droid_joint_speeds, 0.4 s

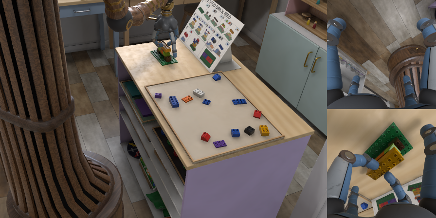R joints -24 26 29 70 -14 -94 33, 708 -188 857, -2 -3 -100, 80 -60 0, 24, tips 0 -21 164, 116 0 177, 0 22 164, -116 0 177. L joints -32 24 105 69 -26 -64 85, 429 493 640, 0 0 -100, 85 -53 0, 195, tips 0 110 179, 110 0 179, 0 -110 179, -110 0 179. Torso joints 571. Base. Camera -848 -930 1787, 71 33 -62, 46 -89 5

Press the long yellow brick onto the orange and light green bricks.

[0.01, 0.00, 0.00, -0.06, 0.01, 0.06, 0.00, 0.95, 0.000, 0.000, 0.000, 0.000, 0.000, 0.000, 0.000, 0.000, 0.000, 0.000, 0.000, 0.000, 0.00, 0.00, 0.00, 0.00, 0.00, 0.00, 0.00, 0.00, 0.000, 0.000, 0.000, 0.000, 0.000, 0.000, 0.000, 0.000, 0.000, 0.000, 0.000, 0.000, 0.000, 0.000, 0.000, 0.000]
